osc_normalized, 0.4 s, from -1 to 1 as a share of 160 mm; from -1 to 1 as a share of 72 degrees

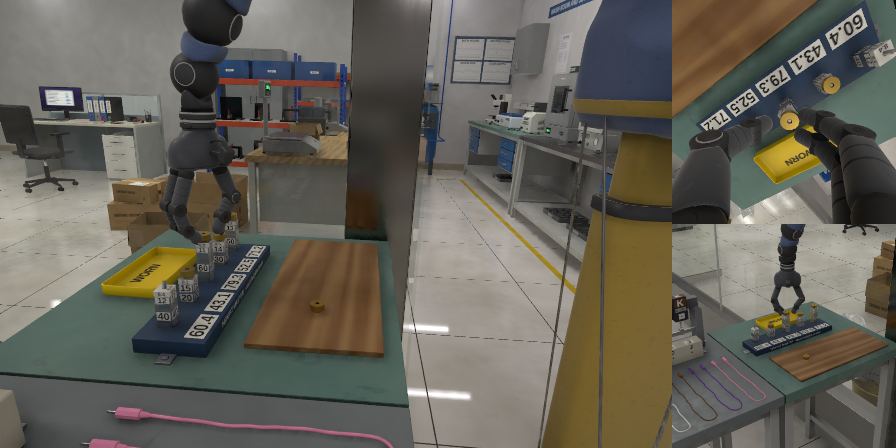R -116 -983 128, 0 -1 -100, 66 -75 0, 31, tips 0 -27 177, 15 27 179, -15 25 178. Base. Camera 629 -837 373, -94 12 -31, 12 99 3

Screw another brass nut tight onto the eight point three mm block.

[0.005, -0.005, -0.001, 0.002, 0.002, 0.334, 0.64, 0.000, 0.000, 0.000, 0.000, -0.020, -0.005, 0.000, 0.000, 0.000, 0.000, 0.000, 0.000]
